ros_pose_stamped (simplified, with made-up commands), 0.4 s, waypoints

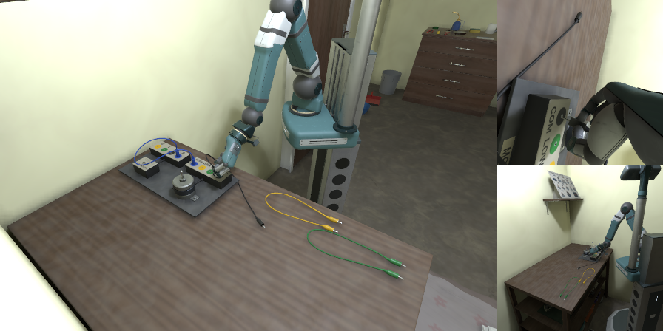R 439 319 73, 74 -5 -67, 2 100 -5, 2, tips 17 33 106, 19 55 108, 7 45 63. Base. Camera 327 1087 667, -2 -80 -60, -100 3 -2
pose: {position: {x: 0.4386, y: 0.3189, z: 0.0734}, orientation: {x: -0.002, y: 0.914, z: -0.029, w: 0.405}}
gripper: {position: 0.0020}
thumb: {thumb_x: 0.0168, thumb_y: 0.0330, thumb_z: 0.1061}
index: {index_x: 0.0186, index_y: 0.0548, index_z: 0.1081}
middle: {middle_x: 0.0067, middle_y: 0.0451, middle_z: 0.0634}
base: {forward: 0.0000, left: 0.0000, turn_left: 0.000}

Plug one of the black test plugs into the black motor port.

pose: {position: {x: 0.4382, y: 0.3186, z: 0.0798}, orientation: {x: -0.002, y: 0.914, z: -0.029, w: 0.405}}
gripper: {position: 0.0003}
thumb: {thumb_x: 0.0170, thumb_y: 0.0346, thumb_z: 0.1046}
index: {index_x: 0.0198, index_y: 0.0479, index_z: 0.1044}
middle: {middle_x: 0.0067, middle_y: 0.0451, middle_z: 0.0633}
base: {forward: 0.0012, left: 0.0000, turn_left: 0.000}
